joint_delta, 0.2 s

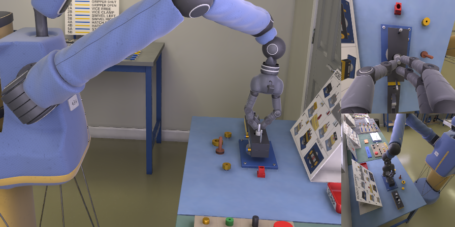R joints 126 12 -125 89 -71 41 -15, 796 -31 118, -11 -5 -99, -99 9 11, 1, tips 0 -14 176, 15 15 178, -15 5 175. Torso joints 506. Base. Camera 500 -1492 680, -1 94 -34, 100 1 1

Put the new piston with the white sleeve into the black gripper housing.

R500500500500500500500507t500496500i500504500m500505501 B500500500
